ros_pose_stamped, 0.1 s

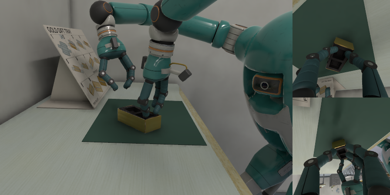R 572 -90 95, -23 37 -90, -95 -29 12, 22, tips 0 -20 145, 12 19 147, -12 19 146. L 509 41 54, 9 -18 -98, 66 74 -7, 33, tips 0 17 145, 12 -16 146, -12 -49 146. Base. Camera 640 589 234, -21 -94 -25, -98 21 3
right_pose: {position: {x: 0.5716, y: -0.0905, z: 0.0955}, orientation: {x: -0.776, y: 0.590, z: 0.209, w: 0.082}}
right_gripper: {position: 0.0217}
right_thumb: {thumb_x: 0.0000, thumb_y: -0.0201, thumb_z: 0.1454}
right_index: {index_x: 0.0115, index_y: 0.0190, index_z: 0.1466}
right_middle: {middle_x: -0.0115, middle_y: 0.0185, middle_z: 0.1465}
left_pose: {position: {x: 0.5090, y: 0.0408, z: 0.0543}, orientation: {x: 0.352, y: 0.931, z: -0.067, w: 0.074}}
left_gripper: {position: 0.0330}
left_thumb: {thumb_x: 0.0000, thumb_y: 0.0175, thumb_z: 0.1455}
left_index: {index_x: 0.0115, index_y: -0.0159, index_z: 0.1464}
left_middle: {middle_x: -0.0115, middle_y: -0.0493, middle_z: 0.1463}
base: {forward: 0.0000, left: 0.0000, turn_left: 0.000}

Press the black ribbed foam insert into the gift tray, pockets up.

right_pose: {position: {x: 0.5660, y: -0.1108, z: 0.1045}, orientation: {x: -0.776, y: 0.590, z: 0.209, w: 0.081}}
right_gripper: {position: 0.0225}
right_thumb: {thumb_x: 0.0000, thumb_y: -0.0203, thumb_z: 0.1455}
right_index: {index_x: 0.0115, index_y: 0.0186, index_z: 0.1461}
right_middle: {middle_x: -0.0115, middle_y: 0.0186, middle_z: 0.1462}
left_pose: {position: {x: 0.5114, y: 0.0374, z: 0.0653}, orientation: {x: 0.352, y: 0.931, z: -0.067, w: 0.075}}
left_thumb: {thumb_x: 0.0000, thumb_y: 0.0170, thumb_z: 0.1452}
left_index: {index_x: 0.0115, index_y: -0.0160, index_z: 0.1465}
left_middle: {middle_x: -0.0115, middle_y: -0.0496, middle_z: 0.1463}
